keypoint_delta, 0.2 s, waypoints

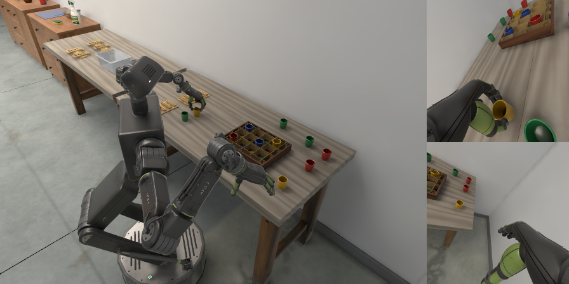R 119 719 665, 0 100 0, 98 0 22, 96, tips 15 -12 123, 21 106 124, 4 106 125, -13 107 122, -28 104 102. L -105 958 1557, 0 100 -1, -100 0 4, 38, tips 15 -19 124, 24 -72 125, 6 -73 125, -10 -40 63, -21 -39 57. Base. Camera 1012, 0 62 79, 100 0 0

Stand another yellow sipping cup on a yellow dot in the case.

R500500500500500500500500500 L500500500515500500484500501t500494499i500505499m500504499r500500498l500500498 B500500500
